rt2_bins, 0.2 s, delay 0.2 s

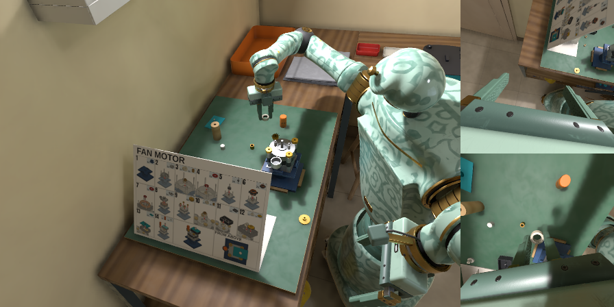R 437 -313 988, 1 -1 -100, -100 1 -1, 25. L 401 340 1135, 43 -25 -86, -50 -87 1, 110. Base. Camera 617 565 1728, -3 -70 -72, -98 15 -11

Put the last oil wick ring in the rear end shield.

0 123 165 141 128 127 164 203 128 128 128 128 128 128 0 128 128 128
